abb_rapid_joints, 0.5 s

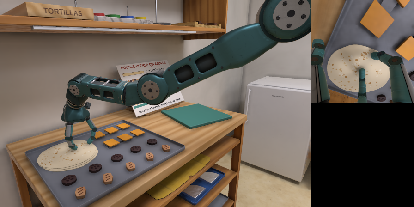R joints -17 55 42 -16 -59 -155, 687 163 25, 0 0 -100, -100 7 0, 96, tips 0 -103 144, 29 17 153, -29 17 153. Torso joints 657. Base. Camera 13 546 384, 59 -76 -28, -79 -61 -3
MoveAbsJ [-17.5,54.6,41.6,-15.8,-59.3,-155.2], vmax, fine, tool0;
g_MoveTo 96.3;
Set_thumb [0.0,-102.5,143.8];
Set_index [29.0,16.7,152.6];
Set_middle [-29.0,16.7,152.6];
Set_torso [656.7];
Set_base [0.0,0.0,0.0];

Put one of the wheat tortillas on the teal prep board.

MoveAbsJ [-17.4,54.8,40.8,-15.9,-58.6,-155.0], vmax, fine, tool0;
g_MoveTo 83.2;
Set_thumb [0.0,-102.5,144.0];
Set_index [19.9,11.7,152.6];
Set_middle [-20.8,11.6,152.5];
Set_base [0.1,0.0,0.0];
